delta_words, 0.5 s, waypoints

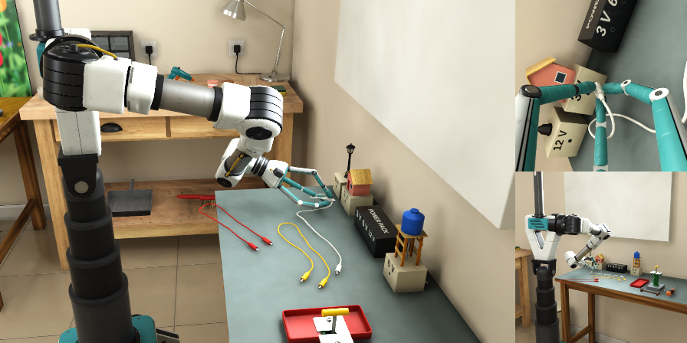R 210 657 1249, 89 42 -15, -42 91 8, 8, tips 0 -15 198, 7 4 199, -7 4 199. Camera 703, 0 41 91, 100 -1 0

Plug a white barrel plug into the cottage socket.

R right 16 down 20 away 21 tipnear 1 ccw 16 tipright 5 close 8t500503499i496498498m505497498
